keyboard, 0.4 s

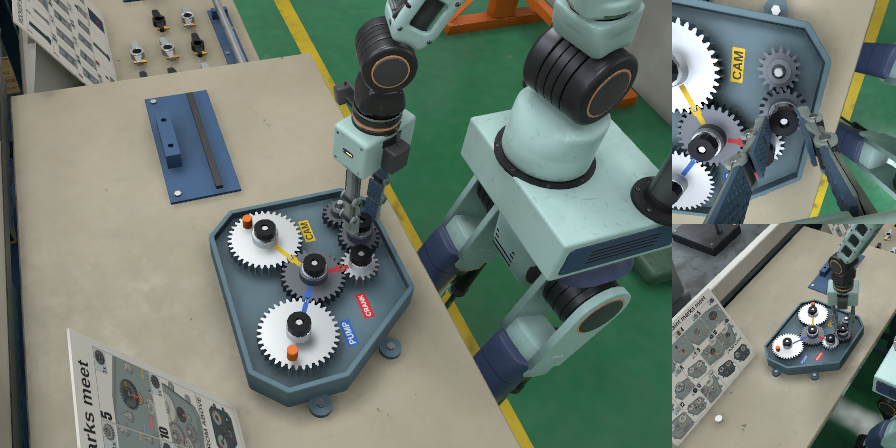R 90 727 653, 0 100 0, 71 -1 70, 33. Base. Camera 828, 5 75 65, 100 -7 0

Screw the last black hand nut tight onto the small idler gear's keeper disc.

> x15
